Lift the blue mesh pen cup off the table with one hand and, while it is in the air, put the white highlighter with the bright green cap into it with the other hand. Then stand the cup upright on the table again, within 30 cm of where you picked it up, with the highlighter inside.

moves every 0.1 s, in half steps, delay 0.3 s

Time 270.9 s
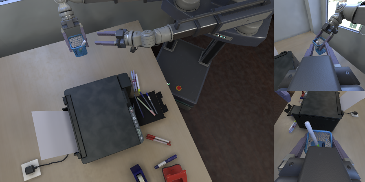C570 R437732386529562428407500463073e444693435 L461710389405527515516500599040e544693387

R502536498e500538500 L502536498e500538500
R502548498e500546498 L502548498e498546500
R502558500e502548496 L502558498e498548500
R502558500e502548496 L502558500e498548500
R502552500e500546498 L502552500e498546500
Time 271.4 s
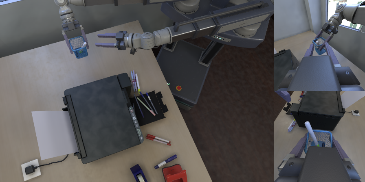C570 R437739386529563428407500463073e444700435 L461717388405527515516500599040e544700387

R502552500e500548498 L502552500e500548500
R502552500e500546500 L502552500e498546500
R502550500e500548500 L502550500e500548500
R502550500e500548500 L502550498e500548500
R500550500e498548500 L502550498e500548498
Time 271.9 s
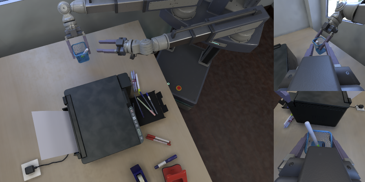C570 R437753386529564429407500463073e444712435 L461730389405529515516500599040e544712387

R500552500e500548498 L502550498e500548500
R502552500e500546498 L502550500e500546500
R502550500e500546500 L502550500e500546500
R502544498e498548502 L502544500e500548500
R502532500e496542504 L502532500e502542500
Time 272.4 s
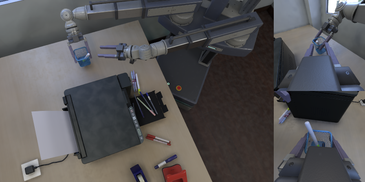C570 R437765386529564429407500463073e444725435 L461743388405529515516500599040e544725387

R502516500e498524504 L502516500e502524500
hold
hold
R500498500500500502510
hold
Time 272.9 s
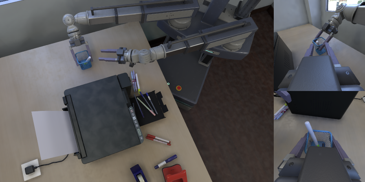C570 R437772386529562427407500463073e444733435 L461750389405527515516500599040e544733387

hold
hold
hold
hold
hold
R500496504
